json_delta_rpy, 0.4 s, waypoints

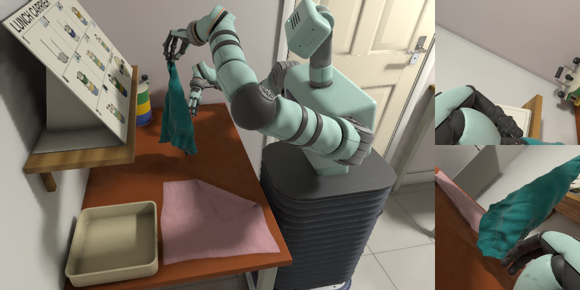R 432 -312 100, 17 39 -91, 37 83 42, 40, tips 13 13 105, 18 66 105, 3 66 105. L 510 -109 421, 46 -15 -88, -53 74 -41, 0, tips 12 -30 105, 18 -41 105, 3 -42 105. Base. Camera 527 788 753, -14 -79 -59, -99 17 1

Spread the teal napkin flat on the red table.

{"right": {"position": {"x": 4.6, "y": -8.9, "z": 4.0}, "rotation": {"roll": 0.1, "pitch": 0.1, "yaw": -5.0}, "thumb": {"thumb_x": 0.2, "thumb_y": -0.3, "thumb_z": -0.4}, "index": {"index_x": -0.1, "index_y": -0.7, "index_z": 0.1}, "middle": {"middle_x": 0.0, "middle_y": -0.3, "middle_z": 0.0}}, "left": {"position": {"x": 9.2, "y": 23.8, "z": 0.0}, "rotation": {"roll": 0.0, "pitch": 0.5, "yaw": 0.4}, "thumb": {"thumb_x": 0.4, "thumb_y": -8.9, "thumb_z": -2.5}, "index": {"index_x": -0.5, "index_y": 4.3, "index_z": -1.6}, "middle": {"middle_x": 0.2, "middle_y": 2.4, "middle_z": -1.2}}, "base": {"forward": 0.0, "left": 0.4, "turn_left": 0.0}}
